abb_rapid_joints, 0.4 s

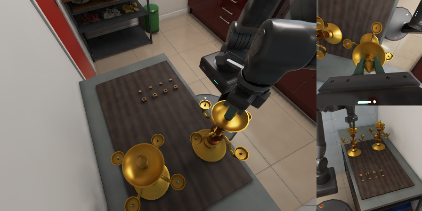R joints -52 26 76 0 78 -61, 409 345 1179, 0 0 -100, -92 -40 0, 27. Torso joints 536. Base. Camera 686 476 1581, -18 -51 -84, -92 40 -4
MoveAbsJ [-52.2,25.8,76.0,0.2,78.0,-61.2], vmax, fine, tool0;
g_MoveTo 26.9;
Set_torso [536.5];
Set_base [0.0,0.0,0.0];

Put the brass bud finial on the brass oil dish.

MoveAbsJ [-52.1,25.8,76.4,0.1,77.7,-17.1], vmax, fine, tool0;
g_MoveTo 16.9;
